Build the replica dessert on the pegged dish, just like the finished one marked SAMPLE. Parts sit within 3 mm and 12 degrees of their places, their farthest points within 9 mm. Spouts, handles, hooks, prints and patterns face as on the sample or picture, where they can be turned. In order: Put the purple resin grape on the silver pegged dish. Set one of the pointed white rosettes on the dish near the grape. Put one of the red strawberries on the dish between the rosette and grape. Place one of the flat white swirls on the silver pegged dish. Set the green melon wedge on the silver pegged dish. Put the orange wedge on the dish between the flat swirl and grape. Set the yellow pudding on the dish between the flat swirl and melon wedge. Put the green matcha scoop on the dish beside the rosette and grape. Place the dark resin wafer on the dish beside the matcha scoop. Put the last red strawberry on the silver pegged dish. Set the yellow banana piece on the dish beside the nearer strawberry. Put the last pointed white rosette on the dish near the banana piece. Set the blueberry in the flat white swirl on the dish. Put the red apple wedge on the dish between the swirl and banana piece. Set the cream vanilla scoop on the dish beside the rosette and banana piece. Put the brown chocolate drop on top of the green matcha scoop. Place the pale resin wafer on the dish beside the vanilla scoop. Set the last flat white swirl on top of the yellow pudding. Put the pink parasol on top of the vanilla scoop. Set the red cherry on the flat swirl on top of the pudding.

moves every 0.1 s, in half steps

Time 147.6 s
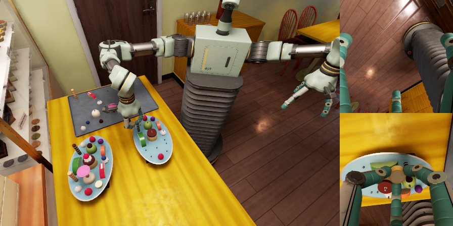C547 R468650370500600500517500599022t500482646i518510647m484509646e436599436 L641613376500600500403500474142t500582647i571459647m429459647e695573416

R624502441500476500500t500506497i490494494m509496496
R622510442499476498500
R622512442499474498500
R620516443499474498500
R615528446498476501500
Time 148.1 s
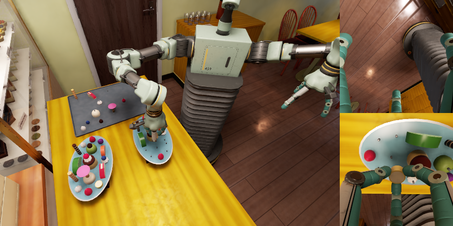C547 R495653357500600501497499600022t500482646i518510646m484509646e451599415 L641613375500600500403500474142t500582647i571459647m429459647e695573416

R604542450498480501500i491495496
R569558468498486501500
R535564484
R508546499499498498500
R499522503
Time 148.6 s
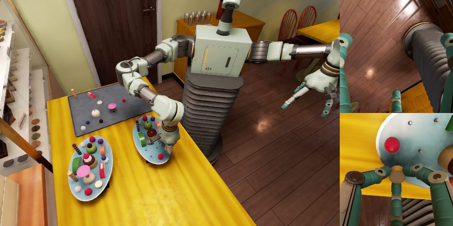C547 R507664351499600500490500599022t500482646i518510646m484509646e461605405 L641613375500600500403500474142t500582647i571459647m429459647e695573416

hold
hold
hold
hold
hold
R497498503
